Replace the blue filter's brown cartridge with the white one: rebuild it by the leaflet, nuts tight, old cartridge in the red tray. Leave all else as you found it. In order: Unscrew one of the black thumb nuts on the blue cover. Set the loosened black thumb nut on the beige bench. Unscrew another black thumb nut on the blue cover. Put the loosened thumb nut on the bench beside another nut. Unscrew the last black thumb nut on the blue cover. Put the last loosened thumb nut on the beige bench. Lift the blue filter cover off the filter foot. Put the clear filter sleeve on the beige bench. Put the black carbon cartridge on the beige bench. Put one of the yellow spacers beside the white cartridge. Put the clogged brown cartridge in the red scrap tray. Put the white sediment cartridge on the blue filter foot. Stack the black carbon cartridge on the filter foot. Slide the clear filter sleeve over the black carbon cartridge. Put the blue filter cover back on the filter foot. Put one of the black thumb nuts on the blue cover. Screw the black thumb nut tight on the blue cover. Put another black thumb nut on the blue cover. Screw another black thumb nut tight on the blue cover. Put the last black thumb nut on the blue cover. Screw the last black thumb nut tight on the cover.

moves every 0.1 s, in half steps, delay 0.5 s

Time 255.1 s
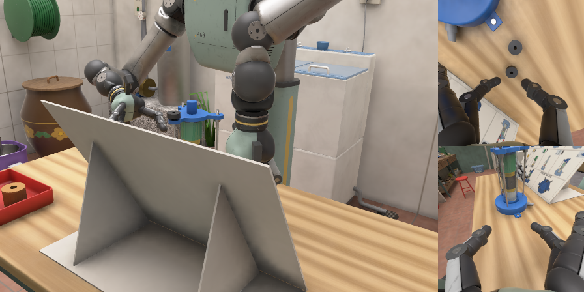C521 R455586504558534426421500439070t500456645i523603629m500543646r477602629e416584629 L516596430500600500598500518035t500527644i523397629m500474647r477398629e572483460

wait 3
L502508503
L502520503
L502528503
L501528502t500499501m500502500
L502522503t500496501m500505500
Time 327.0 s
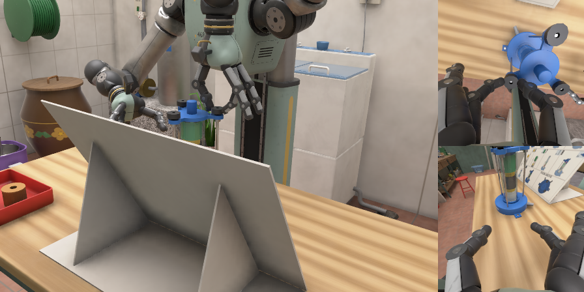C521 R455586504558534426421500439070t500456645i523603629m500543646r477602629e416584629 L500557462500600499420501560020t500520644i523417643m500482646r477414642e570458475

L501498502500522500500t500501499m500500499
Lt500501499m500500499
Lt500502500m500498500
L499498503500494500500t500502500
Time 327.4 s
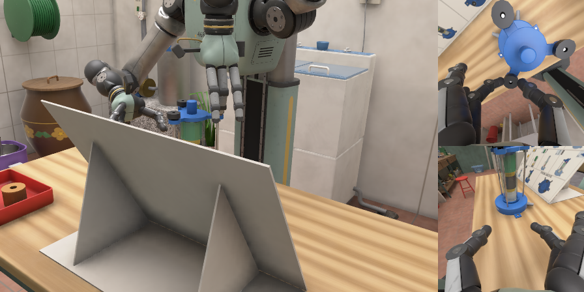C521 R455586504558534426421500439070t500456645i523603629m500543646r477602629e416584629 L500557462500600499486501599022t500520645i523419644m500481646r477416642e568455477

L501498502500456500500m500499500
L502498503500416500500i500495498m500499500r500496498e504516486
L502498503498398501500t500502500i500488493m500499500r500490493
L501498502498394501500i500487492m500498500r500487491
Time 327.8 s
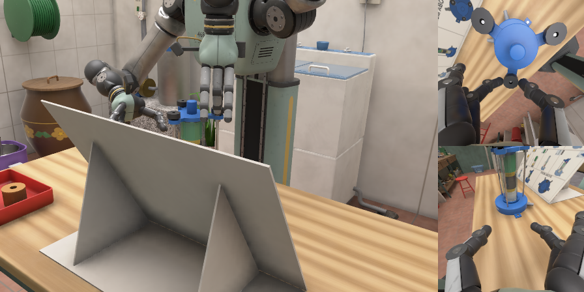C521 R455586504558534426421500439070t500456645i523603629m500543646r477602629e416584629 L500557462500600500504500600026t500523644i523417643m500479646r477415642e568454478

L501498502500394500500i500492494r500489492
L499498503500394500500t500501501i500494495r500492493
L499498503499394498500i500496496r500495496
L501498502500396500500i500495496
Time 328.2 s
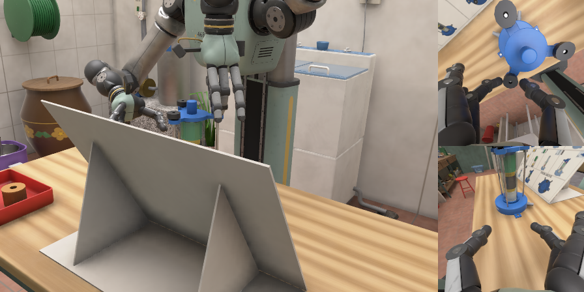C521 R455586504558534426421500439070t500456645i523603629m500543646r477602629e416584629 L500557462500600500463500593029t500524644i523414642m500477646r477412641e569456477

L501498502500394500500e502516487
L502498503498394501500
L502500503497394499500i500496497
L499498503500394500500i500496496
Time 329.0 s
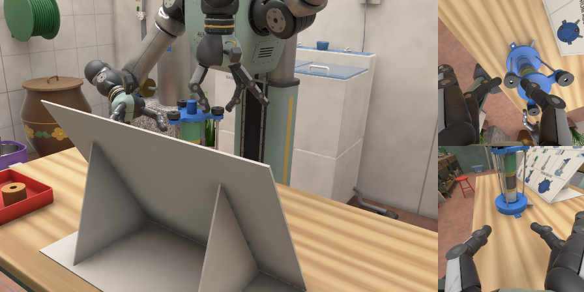C521 R455586504558534426421500439070t500456645i523603629m500543646r477602629e416584629 L500557462500600499407500462032t500526645i523402633m500476646r477398629e571461473

L502500503500396500500t500494500m500504501
L501498502500402500500
L501498502500438500500t500494500m500506500
L499498503500484500500t500497499m500505499e492488507
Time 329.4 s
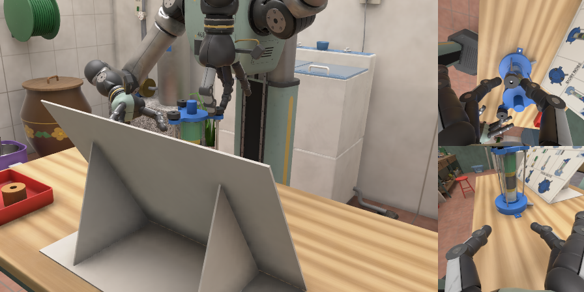C521 R455586504558534426421500439070t500456645i523603629m500543646r477602629e416584629 L500557462500600500462500407032t500526645i523398630m500476646r477398629e571463472

L500498504500540500500t500491497i500503503m500513495r500502502
L500498504500584500500t500485494i500505505m500522490r500505504
L502498503500602500500t500484494i500506505m500523490r500508506
L501496502500606500500t500484494i500506505r500507505
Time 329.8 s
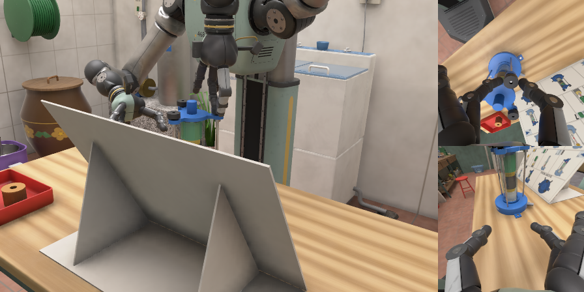C521 R455586504558534426421500439070t500456645i523603629m500543646r477602629e416584629 L500557462500600499533500406025t500522645i523398629m500479647r477398629e572465470

L501496502500606500500t500483493i500506505m500523490r500506505e495494503
L500496504500606500500i500507505r500507504
L500498504500606500500r500507504
L502496503500606500500t500484494i500505504m500523491r500507504
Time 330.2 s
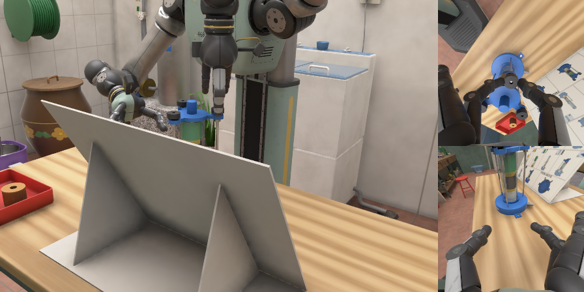C521 R455586504558534426421500439070t500456645i523603629m500543646r477602629e416584629 L500558462500600500496500400020t500520645i523400632m500482646r477401632e571463472

L502496503500606500500i500506503r500507504
L502496503500606500500i500505503r500507504e492492507
L502496503500604500500r500507504
L501496502500604500500t500485494i500505502m500521491r500506503
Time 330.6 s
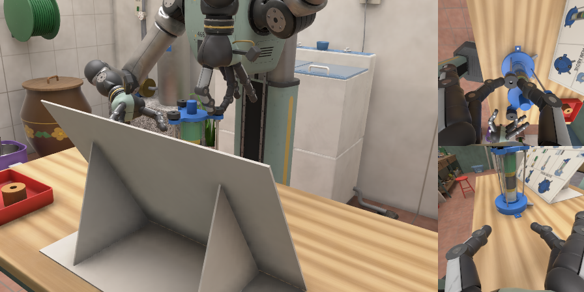C521 R455586504558534426421500439070t500456645i523603629m500543646r477602629e416584629 L500558462500600500426500433020t500520645i523408638m500482646r477410639e571461473

L499496503500606500500t500486495i500504502m500520492
L500496504500608500500m500519492
L501498502500606500500t500487495i500504502e497498502
L501498502500606500500t500490497i500503501m500515495
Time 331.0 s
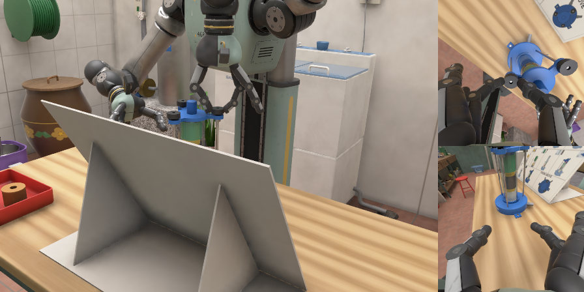C521 R455586504558534426421500439070t500456645i523603629m500543646r477602629e416584629 L500558462500600500400500505020t500520645i523414642m500482646r477418643e570458475

L501496502500606500500t500497499i500501500m500505499e497496502
L500496504500600500500t500501500i500498499m500499500
L500498504500562500500i500497499
L501498502500516500500t500501500
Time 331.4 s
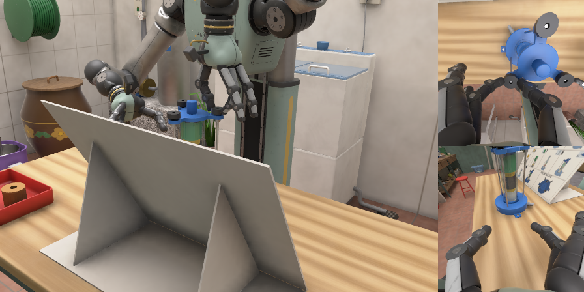C521 R455586504558534426421500439070t500456645i523603629m500543646r477602629e416584629 L500557462500600499434501575020t500520645i523418644m500482646r477422645e569455477

L501498502500460500500m500500499
L501498502500416500500t500503500m500498500
L501498502500398500500t500505500m500496500
L501498502500394500500m500496500
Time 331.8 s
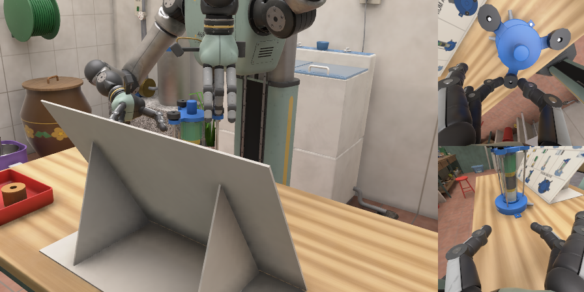C521 R455586504558534426421500439070t500456645i523603629m500543646r477602629e416584629 L500557462500600499501501600023t500521645i523420644m500480647r477422645e568455478

L499498503498394501500i500498499r500497498
L499500503498392501500t500501500i500489493m500499500r500486493
L502500503500394500500i500487492r500484490
L502498503500396500500i500487491r500486492e502516487
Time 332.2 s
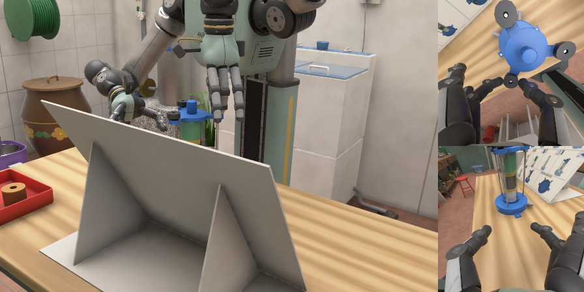C521 R455586504558534426421500439070t500456645i523603629m500543646r477602629e416584629 L500557462500600500464500593027t500523645i523418644m500478647r477422645e568455477

L501498502500396500500i500489491r500493494
L501498502500394500500i500492493r500493495
L499498503497394499500i500494495
L499498503497394499500
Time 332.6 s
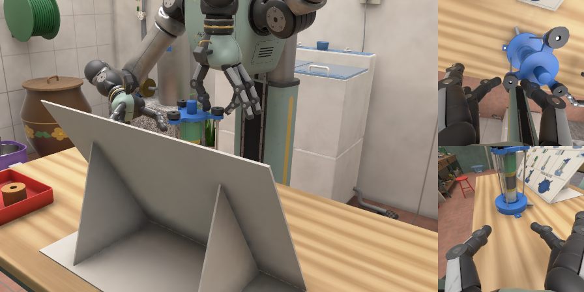C521 R455586504558534426421500439070t500456645i523603629m500543646r477602629e416584629 L500558462500600500408500539033t500526645i523413641m500475647r477414642e570458475

L499498503500394500500
L501498502500394500500r500496497e502516487
L501498502500394500500
L501498502498394501500t500498500m500502500r500494495
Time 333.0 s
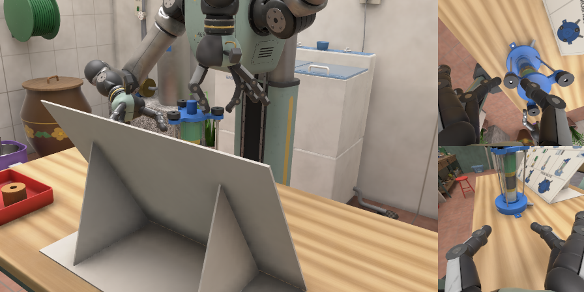C521 R455586504558534426421500439070t500456645i523603629m500543646r477602629e416584629 L500557462500600500407500462033t500526645i523400631m500475647r477406636e571461473

L502498503498396501500t500495500m500505500
L500498504500402500500t500495500m500505500
L499498503500438500500t500495500m500505500r500499499
L501498502500478500500t500498499m500503499
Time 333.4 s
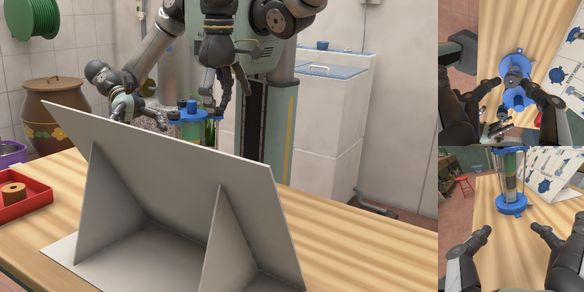C521 R455586504558534426421500439070t500456645i523603629m500543646r477602629e416584629 L500557462500600500462500407033t500526645i523398629m500475647r477402633e571463472

Lt500491497i500503503m500514495r500501501
Lt500483493i500506505m500525488r500504503
L502498503500508500500t500478491i500506505m500532484r500507506
L502498503500544500500t500478490i500506505m500532484r500507506
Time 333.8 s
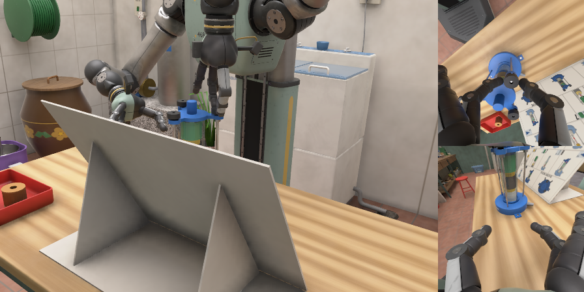C521 R455586504558534426421500439070t500456645i523603629m500543646r477602629e416584629 L500557462500600500533500406026t500523645i523398629m500479647r477398630e572465470

L502496503500584500500t500476490i500506505m500534483r500506505
L502496503500604500500i500507505r500506504e493492504
L501496502500608500500t500477490i500507505m500533483r500505503
L501496502500610500500t500478490i500506504m500532484
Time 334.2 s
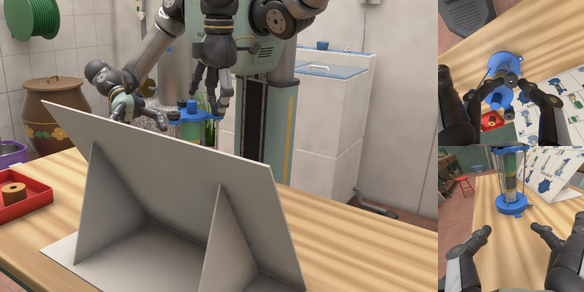C521 R455586504558534426421500439070t500456645i523603629m500543646r477602629e416584629 L500558462500600500536500407022t500521645i523401632m500481646r477401632e572465470

L499496503500606500500t500481492i500506504m500528487
L499496503500586500500t500487495i500505503m500519492r500498499
L499496503500568500500t500491497m500514495
L499498503498560501500t500488496m500517493e497498499
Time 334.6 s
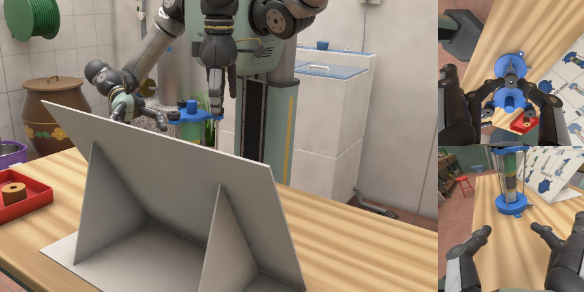C521 R455586504558534426421500439070t500456645i523603629m500543646r477602629e416584629 L500558462500600500476500403020t500520644i523408638m500482646r477409639e571464471

L501498502498554501500t500486495i500501500m500521491r500497498
L501498502500542500500t500484494i500501500m500524489
L501498502500528500500t500482493i500502501m500527488
L501498502500522500500t500480492i500503501m500530486
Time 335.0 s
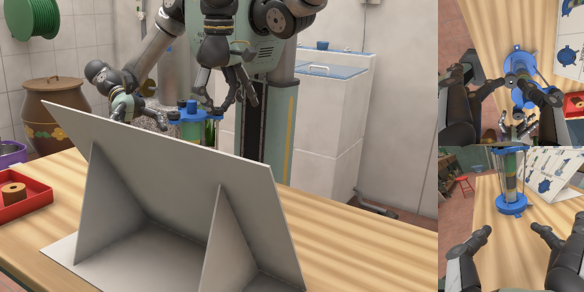C521 R455586504558534426421500439070t500456645i523603629m500543646r477602629e416584629 L500558462500600500419500442020t500520644i523415642m500482646r477415643e570461473

L501498502500520500500t500481492i500503502
L501498502500494500500
Li500503501m500529486
Li500500499
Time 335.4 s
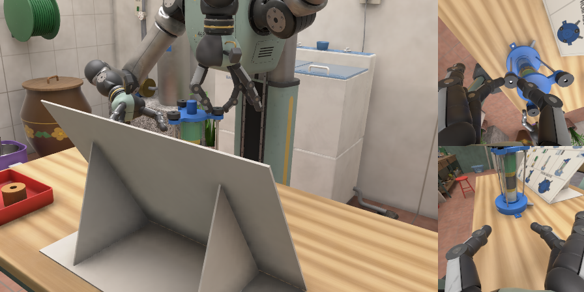C521 R455586504558534426421500439070t500456645i523603629m500543646r477602629e416584629 L500557462500600500404500473020t500520644i523417643m500482646r477413641e570461473

hold
Li500501500
Lt500488496m500518493r500499499
L501498502500498500500t500498499i500501501m500503499r500499500
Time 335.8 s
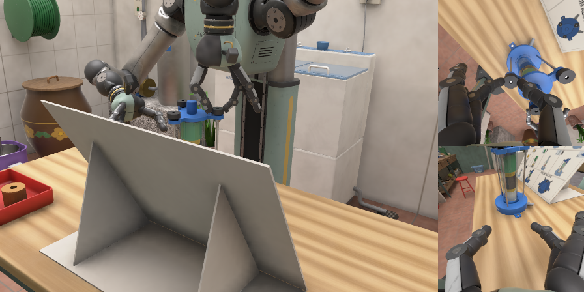C521 R455586504558534426421500439070t500456645i523603629m500543646r477602629e416584629 L500557462500600500403500475019t500520644i523419645m500482646r477413641e570460473

Lt500501500m500499500
Lr500499499
L501496502t500501500
L502490503498502501500t500501500m500500499
L505482502498504501500t500502500m500498500
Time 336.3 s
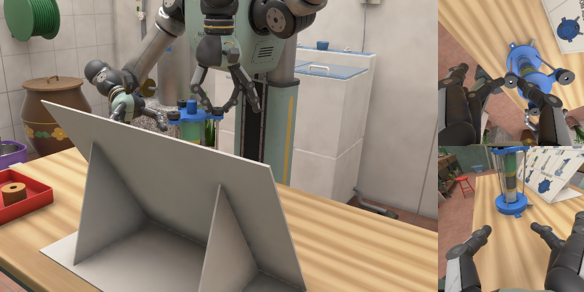C521 R455586504558534426421500439070t500456645i523603629m500543646r477602629e416584629 L500557462500600500403500475020t500520644i523422645m500482646r477414642e570461473

L513472495500502500500t500507500i500493496m500494500r500495497
L528468484t500510500i500486492m500490500r500490493
L548468471t500512500i500484490m500488500r500489492e537498518
L566470459t500513500i500487491m500488500r500491493e544492530
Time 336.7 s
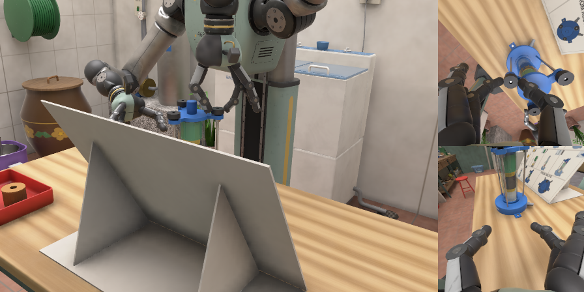C521 R455586504558534426421500439070t500456645i523603629m500543646r477602629e416584629 L500557462500600500403500474024t500522644i523421645m500480646r477414641e570461473

L581474448t500513500i500489492m500488500r500492494e545488537
L587478447t500511500i500492494m500489500e538486540
L580482451t500508500r500497497e532490533
L564484460i500498498r500498498
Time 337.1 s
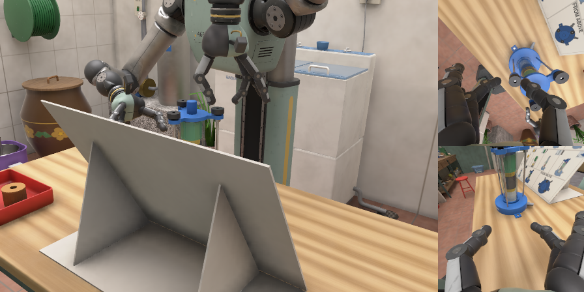C521 R455586504558534426421500439070t500456645i523603629m500543646r477602629e416584629 L504552459500600500403500475037t500528645i523413640m500473646r477408638e574460475

L543490474r500497497
L524494486i500499499
L510496497
hold
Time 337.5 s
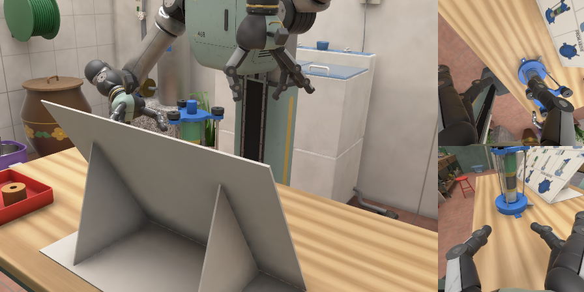C521 R455586504558534426421500439070t500456645i523603629m500543646r477602629e416584629 L522547448499600500403499475063t500541645i523399631m500460646r477399631e585458483

hold
hold
hold
hold
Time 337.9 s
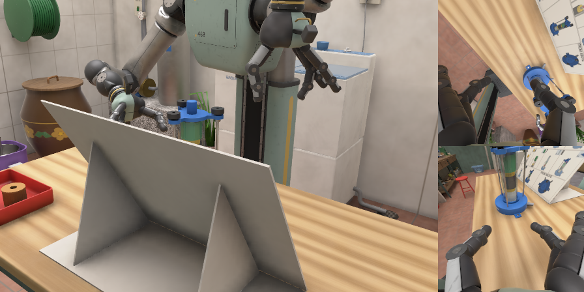C521 R455586504558534426421500439070t500456645i523603629m500543646r477602629e416584629 L530545442500600500403500475069t500544645i523398629m500457646r477400632e589458486

hold
hold
hold
hold
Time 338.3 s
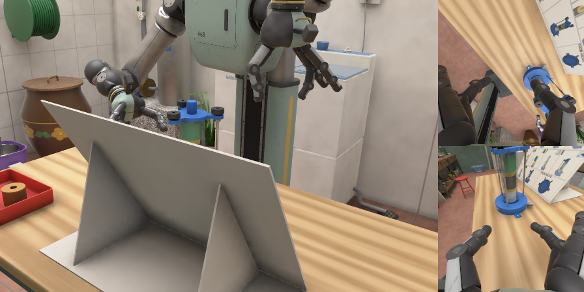C521 R455586504558534426421500439070t500456645i523603629m500543646r477602629e416584629 L530545442500600500403500475069t500544645i523397629m500457646r477400632e589458486

hold
hold
hold
hold
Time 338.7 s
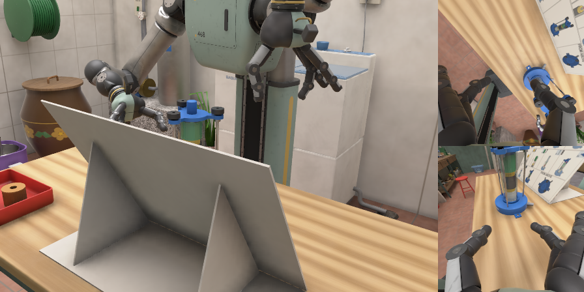C521 R455586504558534426421500439070t500456645i523603629m500543646r477602629e416584629 L530545442500600500403500475069t500544645i523397629m500457646r477400632e589458486

hold
hold
hold
hold
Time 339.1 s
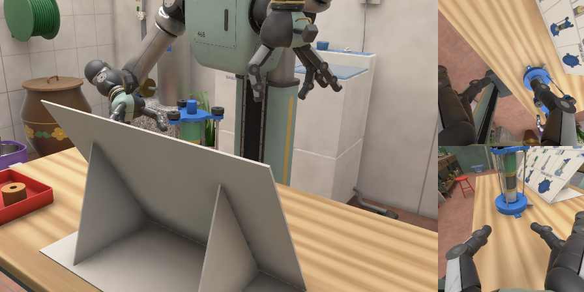C521 R455586504558534426421500439070t500456645i523603629m500543646r477602629e416584629 L530545442500600500403500475069t500544645i523397629m500457646r477400632e589458486

done
